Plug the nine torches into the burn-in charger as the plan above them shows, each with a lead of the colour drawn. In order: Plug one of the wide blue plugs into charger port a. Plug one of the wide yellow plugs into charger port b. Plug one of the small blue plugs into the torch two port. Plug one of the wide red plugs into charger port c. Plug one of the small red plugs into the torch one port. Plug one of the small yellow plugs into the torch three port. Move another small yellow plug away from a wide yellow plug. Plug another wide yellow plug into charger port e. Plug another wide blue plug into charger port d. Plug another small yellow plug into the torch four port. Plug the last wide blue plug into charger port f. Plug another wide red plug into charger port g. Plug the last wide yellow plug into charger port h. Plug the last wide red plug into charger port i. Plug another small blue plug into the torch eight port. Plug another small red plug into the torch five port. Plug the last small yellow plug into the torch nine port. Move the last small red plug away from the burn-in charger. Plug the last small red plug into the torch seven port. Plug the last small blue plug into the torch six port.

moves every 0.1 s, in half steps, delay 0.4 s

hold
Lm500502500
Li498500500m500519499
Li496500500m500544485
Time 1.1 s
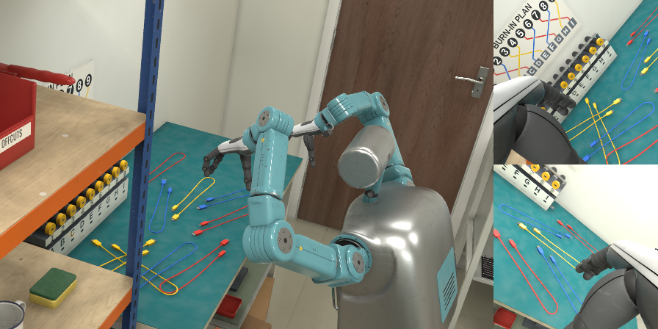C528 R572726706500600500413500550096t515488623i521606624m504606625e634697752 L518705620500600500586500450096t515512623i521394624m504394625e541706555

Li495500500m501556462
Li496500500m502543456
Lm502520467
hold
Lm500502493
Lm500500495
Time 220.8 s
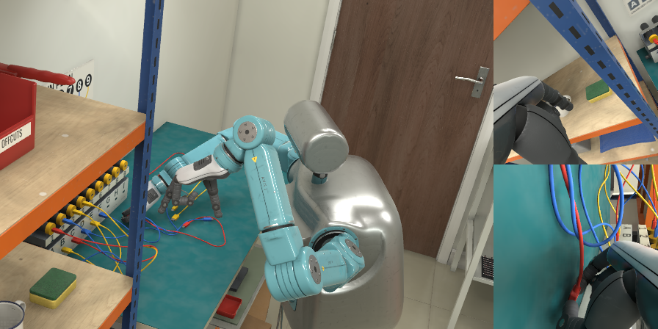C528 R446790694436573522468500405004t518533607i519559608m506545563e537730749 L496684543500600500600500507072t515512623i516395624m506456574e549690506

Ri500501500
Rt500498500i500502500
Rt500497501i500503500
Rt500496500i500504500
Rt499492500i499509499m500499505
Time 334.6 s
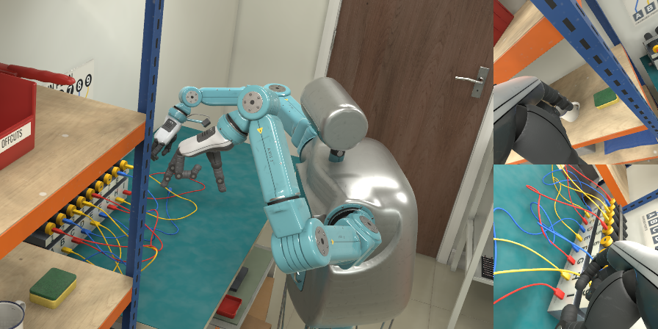C528 R467752729482597514447502415013t518527606i518567608m506543574e555701756 L496668543500600500600500507072t515512623i516395624m506456574e550675509

R488500558479558487500
R480500555478558491500
R477502551477558493500
R476508551475558497500
R474514550477558499500e494498500
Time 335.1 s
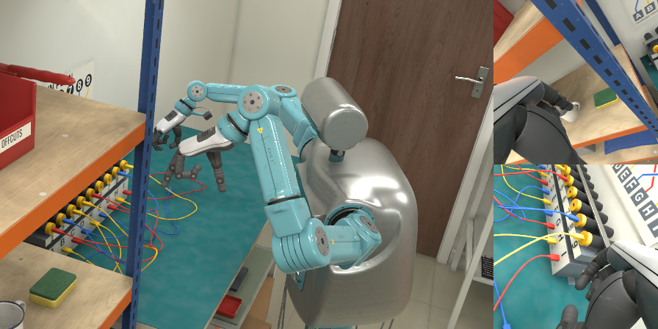C528 R470752744502600500412502452013t517527606i518567608m506543574e560702757 L496668543500600500600500507072t515512623i516395624m506456574e550675509

R475528546476556501500e496498499
R477536542477556504500
R483550536478556506500
R487560532479554509500
R492570525483548510500
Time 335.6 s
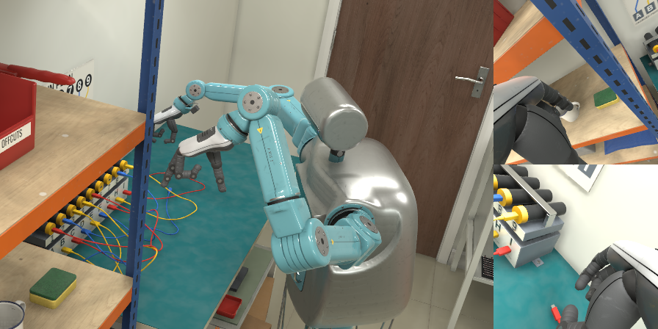C528 R463754757500597476400501503013t517527606i518567608m506543574e558702757 L496668543500600500600500507072t515512623i516395624m506456574e550675509

R493576519486540509500
R495574513491526507500
R496566511494516504500
R497550507
R496534505
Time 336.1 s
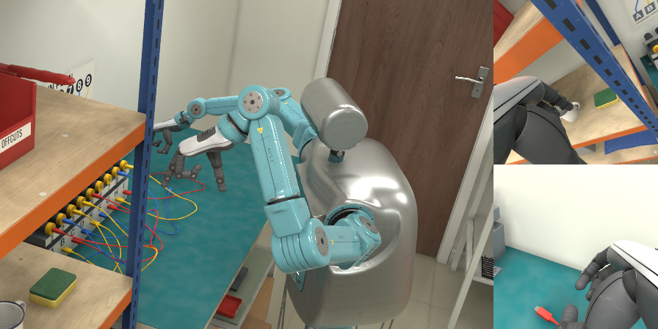C528 R459769765479590462413500549013t517527606i518567608m506543574e558705757 L496668543500600500600500507072t515512623i516395624m506456574e550675509

R497518503
hold
hold
hold
R496504494i500499500
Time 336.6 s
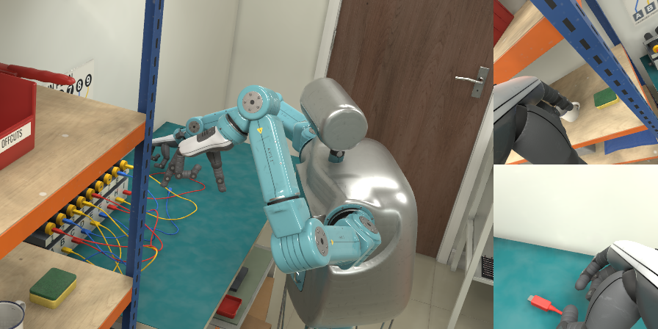C528 R457782767473588461418500557013t517527606i518567608m506543574e554710755 L496668543500600500600500507072t515512623i516395624m506456574e550675509

R491510486
R484518474
R480524468500498500500
R483530474
R487532480
R494526489
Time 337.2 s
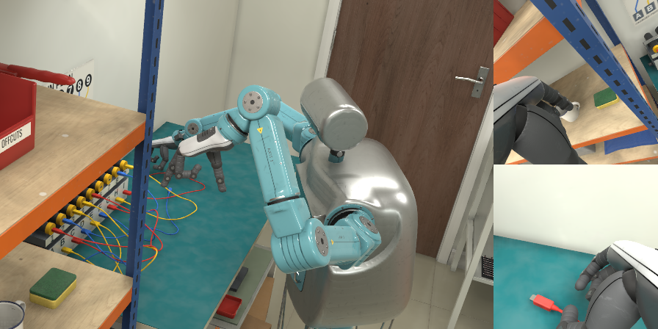C528 R457784766473588461418500557013t517527606i518567608m506543574e552711754 L496668543500600500600500507072t515512623i516395624m506456574e550675509

R497518497
R499510502502500501500
hold
hold
Rt500503500i500497500
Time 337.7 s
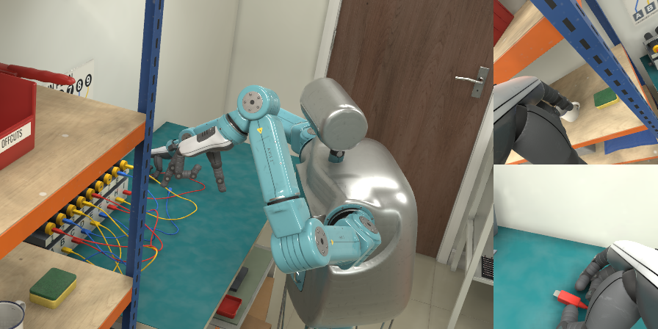C528 R453791760474588461417500556012t517527606i518566608m506543574e547714752 L496668543500600500600500507072t515512623i516395624m506456574e550675509

Rt500505500i500495500
Ri500495500
Ri500495500
Rt500502500i501494500
hold
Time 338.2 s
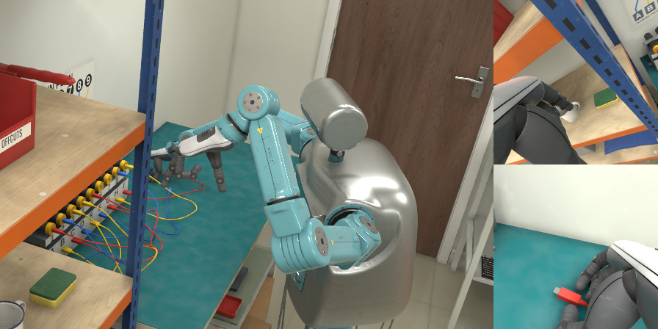C528 R452792760473588462417500556011t517528606i518565608m506543574e547715751 L496668543500600500600500507072t515512623i516395624m506456574e550675509

Rt500502500i501494499
Rt500503500i500499499
Rt501505497i501493496m500500499
Rt502512493i503487492m501500497
Rt502518489i504481487
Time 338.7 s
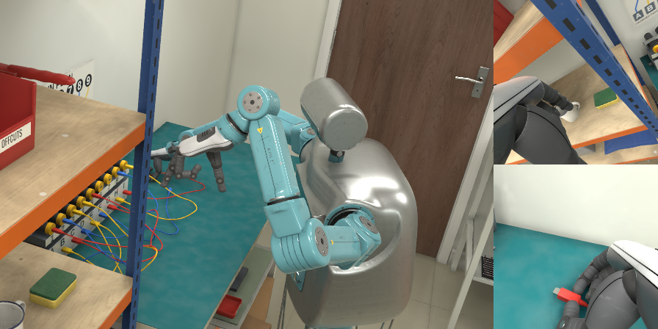C528 R452792760473588462417500556003t517533606i518559608m506543574e547715751 L496668543500600500600500507072t515512623i516395624m506456574e550675509

Rt501514492i503485490m500500497
Rt501510494i503489493m500500497
Rt500507496i501492495m500500497
Ri499492495m500500497
Rm500500497
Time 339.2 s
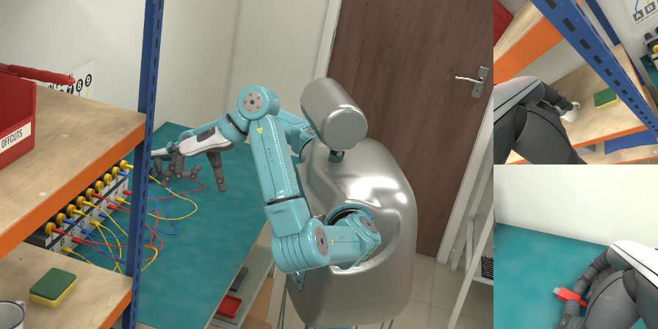C528 R452793760473588462417500556001t518534606i518557608m507543571e547715751 L496668543500600500600500507072t515512623i516395624m506456574e550675509

hold
Rt502506497m500500497
hold
hold
Rm500501498
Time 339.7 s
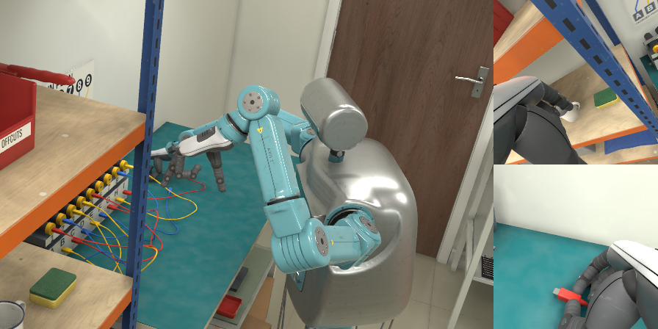C528 R452793760473588462417500556001t517535606i518557608m506543566e547715751 L496668543500600500600500507072t515512623i516395624m506456574e550675509

hold
R505494498
R513488494
R524478494
R536470495
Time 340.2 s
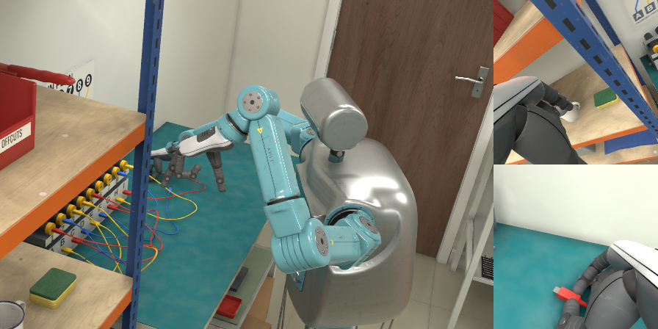C528 R452793760473588462417500556001t519534606i518557608m506544563e547715751 L496668543500600500600500507072t515512623i516395624m506456574e550675509

R544472498500504500500
R549478502499510497500
R549486502499518497500t500506496m500501500
R547492506498524499500
R543490511499530502500
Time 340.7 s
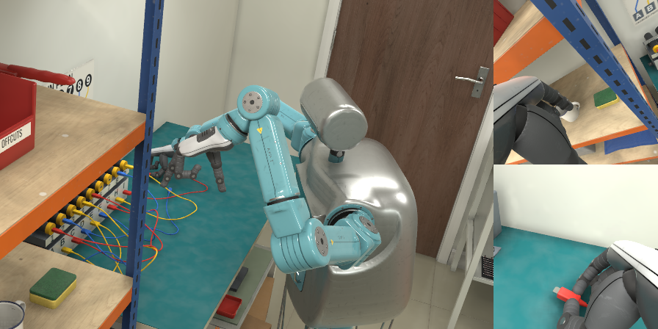C528 R457788759473588462417499556001t519534606i519556608m506544563e551709754 L496668543500600500600500507072t515512623i516395624m506456574e550675509

R550492516500540500500
R555492518500550500500
R559492519500556500500t500508495i502490494
R559492519500560500500t500510494i502488493
R558494517500558500500t500512493i503487492
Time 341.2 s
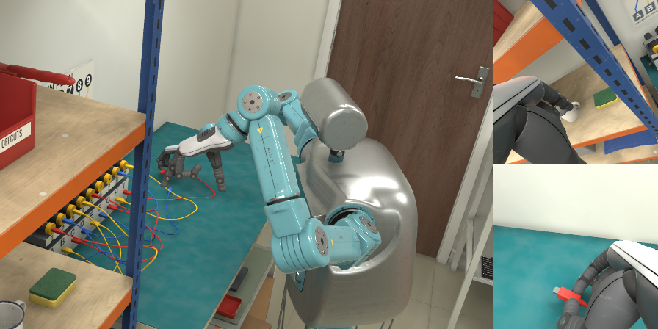C528 R471784761466588468431500573001t519534606i519557608m506545563e567708759 L496668543500600500600500507072t515512623i516395624m506456574e550675509

R556496516500556500500t501514492i502485490
R553500517500550500500t502516490i499484488
R550504516501542498500t503517490i503482487
R543512515501532498500
R535518516501524498500
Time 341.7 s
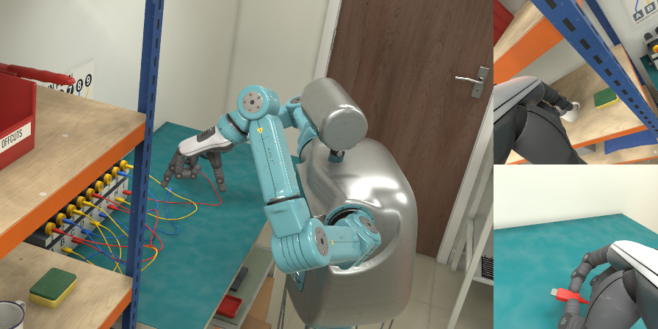C528 R484782766455588487471500596001t518535606i523556608m506545563e579710761 L496668543500600500600500507072t515512623i516395624m506456574e550675509

R517524516500516500500t503514491i504484489
R497528514500510500500t502510494i502488492m500500499
R470524510t502506496i502491494
R451518509499502497500t501506496
R443516507
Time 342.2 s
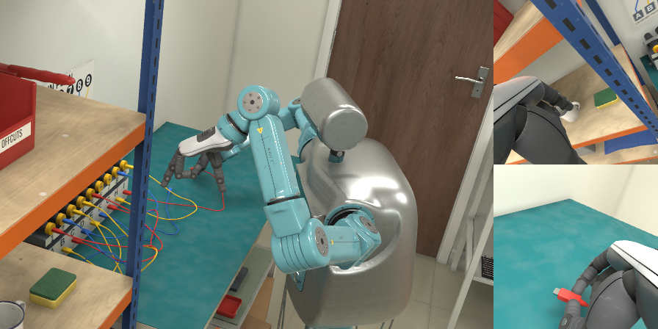C528 R497784771453588504506499600002t517535606i519557609m506545563e581710761 L496668543500600500600500507072t515512623i516395624m506456574e550675509

R446514506500500500500t501508496i500490494m500500501e441504485
R457512504t501510494i502488492e457510489
R473514504t501513493i503486491e473510491
R482506502t501510494i502489493
Rt500506496i500492495m500500499
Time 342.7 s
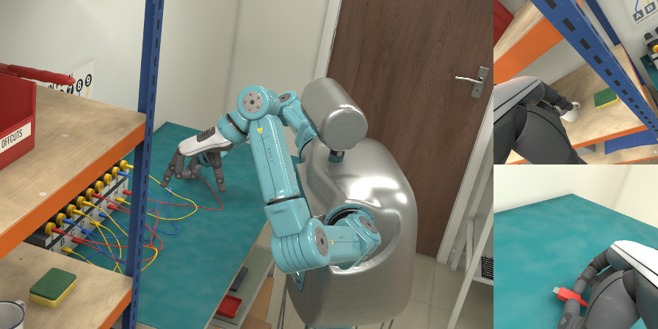C528 R487790774454588505511500599002t518534606i519557608m506545562e567708759 L496668543500600500600500507072t515512623i516395624m506456574e550675509

hold
hold
Rt500504498i501495497m500500501
Rt500501500i500499500m500500501
Rt500499500i500501500
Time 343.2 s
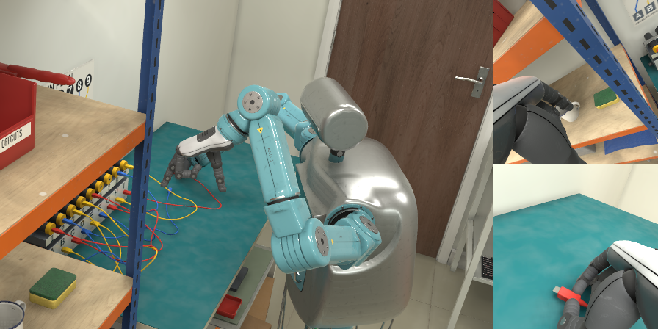C528 R482792775453588505511500599002t518534606i519557608m506545563e560710757 L496668543500600500600500507072t515512623i516395624m506456574e550675509

Rt500498500i500502500
Rt500497500i500502500
Rt500497500i500503500
Rt500493501i499508500m500499503
Rt500495501m500499506
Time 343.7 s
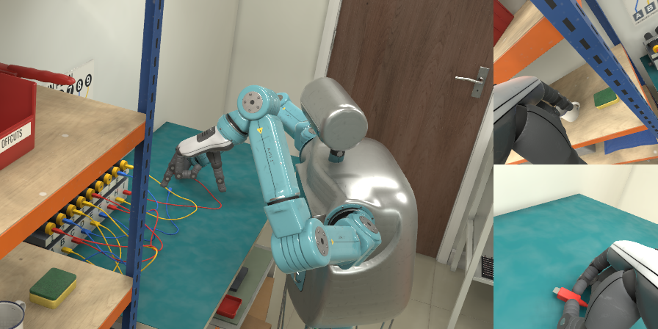C528 R482792775453588505511500599003t518534606i518558608m506545563e560710757 L496668543500600500600500507072t515512623i516395624m506456574e550675509

Rt499497500
Rm500500506
Rm500500506
hold
R504496500
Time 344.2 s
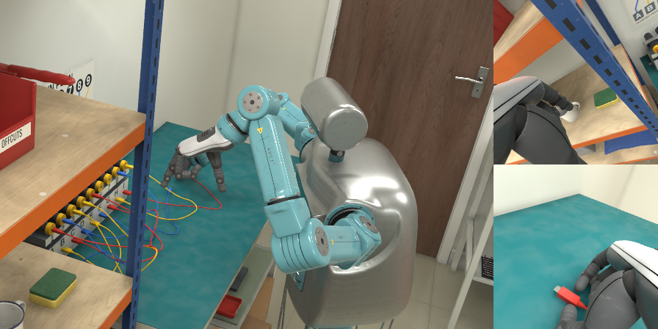C528 R482792775453588505511500599013t518527607i517566608m506544567e560710757 L496668543500600500600500507072t515512623i516395624m506456574e550675509

R511488500m500500502
R520478497
R532466496
R536462495
R529468497
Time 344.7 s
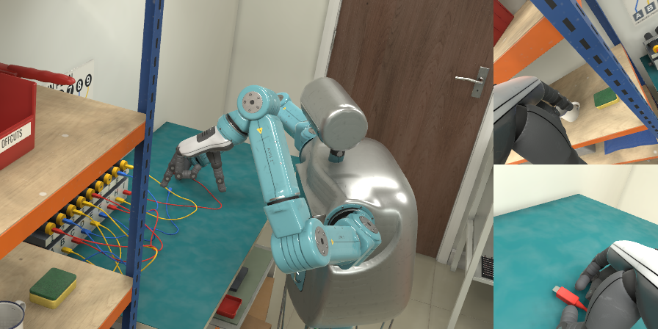C528 R482791775453588505511500599014t517527606i517567608m506544573e561710758 L496668543500600500600500507072t515512623i516395624m506456574e550675509

R518480498
R507490499
hold
R500500500
hold
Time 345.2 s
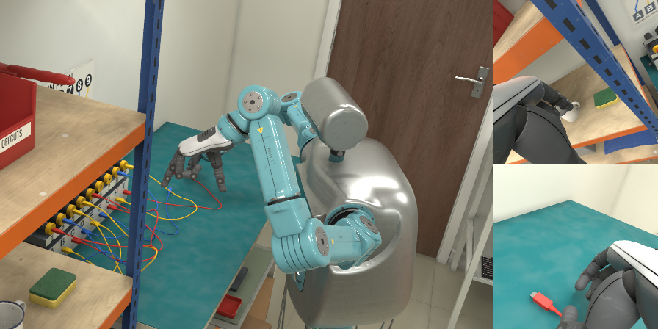C528 R490783774453588506511500599014t517527606i517567608m506544575e571708760 L496668543500600500600500507072t515512623i516395624m506456574e550675509

hold
R500498500501496498500
R500494500500490496500
R499490502500482494500
R497490503499474491500
R497492503501462487500
R497492503502452484500
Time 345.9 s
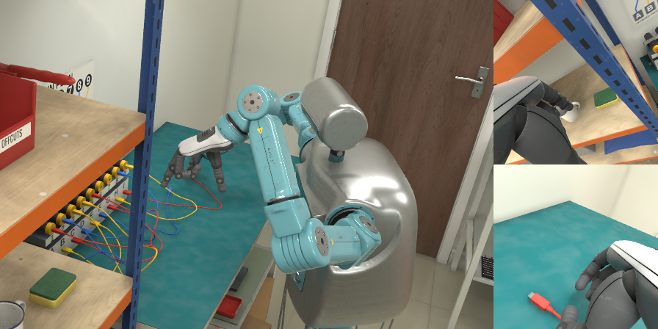C528 R490782774454589505510500599014t517527606i517567608m506544575e573708760 L496668543500600500600500507072t515512623i516395624m506456574e550675509

R495492502504446480500i500500499e526500500
R495490502506440479500e522502500
R493492501508438480500e515500500
R495492502512438481500
R494492500514436482500
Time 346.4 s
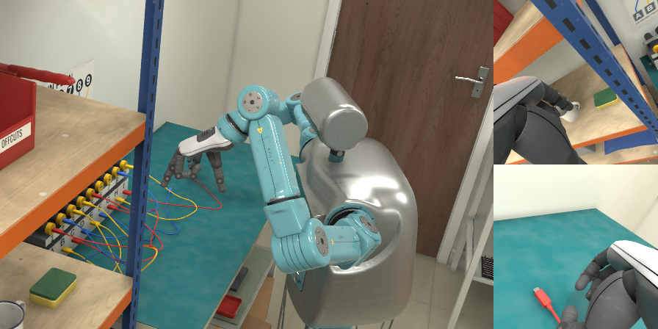C528 R490780774463593494481499598014t517527606i517567608m506544575e579707761 L496668543500600500600500507072t515512623i516395624m506456574e550675509

R494494500516436483500
R493494497519436486500
R493496497520436488500
R493498497521436491500
R493498497523436492500
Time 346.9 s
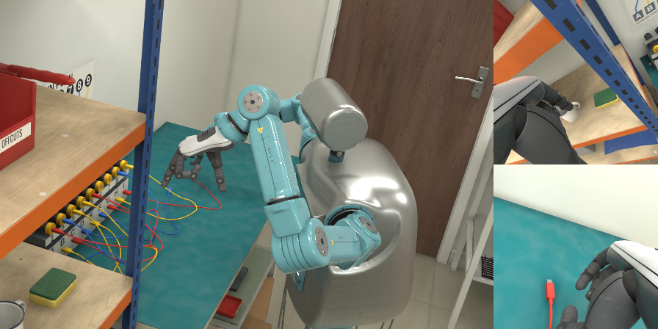C528 R489779774485598488437500577014t517527606i517567607m506544575e582707761 L496668543500600500600500507072t515512623i516395624m506456574e550675509

R494500498524436494500
R497500497523436496500
R497500497522436500500
R497502497523436503500
R496504499523438507500
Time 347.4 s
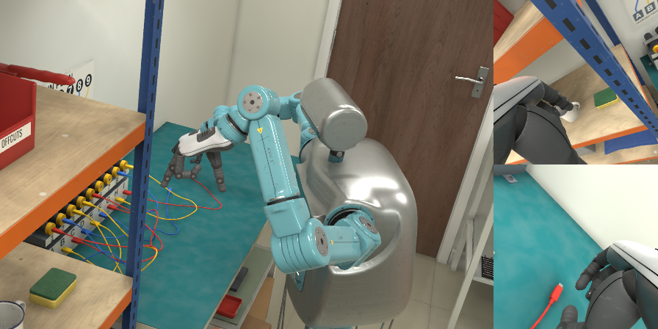C528 R488777774500600503403500524014t517527606i517567607m506544575e580706761 L496668543500600500600500507072t515512623i516395624m506456574e550675509

R496504499522438509500
R498502499520436510500
R498502499519436512500
R500506500518436514500
R499506502517436516500
